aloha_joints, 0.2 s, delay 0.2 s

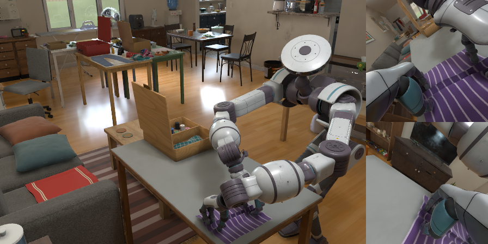R joints 119 -5 -85 62 104 -61 -42, 737 362 20, 0 0 -100, -21 98 0, 36, tips 21 32 153, 30 88 154, 6 88 154. L joints 121 43 -85 48 123 -77 -79, 921 389 20, 1 0 -100, -20 98 -1, 30, tips 22 -34 152, 30 -84 154, 6 -85 154. Torso joints 262. Base. Camera 1440 1294 915, -36 -84 -40, -91 41 -3
[2.104, 0.749, -1.491, 0.842, 2.142, -1.345, -1.375, 0.25, 0.022, -0.034, 0.152, 0.030, -0.084, 0.154, 0.006, -0.085, 0.154, 2.070, -0.082, -1.485, 1.081, 1.809, -1.072, -0.728, 0.30, 0.021, 0.032, 0.153, 0.030, 0.088, 0.154, 0.006, 0.088, 0.154, 0.262, 0.000, 0.000, 0.000]

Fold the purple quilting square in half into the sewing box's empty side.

[2.102, 0.747, -1.493, 0.836, 2.141, -1.345, -1.378, 0.14, 0.022, -0.045, 0.150, 0.030, -0.076, 0.153, 0.006, -0.082, 0.153, 2.067, -0.082, -1.486, 1.077, 1.809, -1.071, -0.733, 0.16, 0.022, 0.046, 0.150, 0.030, 0.078, 0.152, 0.006, 0.082, 0.153, 0.262, 0.000, 0.000, 0.000]
